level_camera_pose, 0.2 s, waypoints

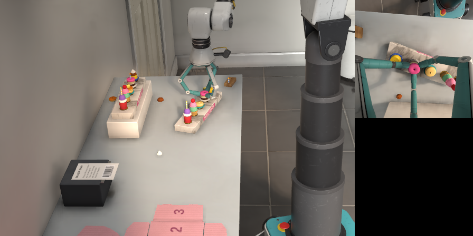R 22 942 1785, 0 100 0, -53 0 -85, 23, tips 0 -17 166, 16 9 166, -16 9 166. Base. Camera 964, -4 49 87, 100 8 0
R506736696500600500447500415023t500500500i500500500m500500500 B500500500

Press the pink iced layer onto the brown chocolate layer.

R506735696501600500446500416022t500499500
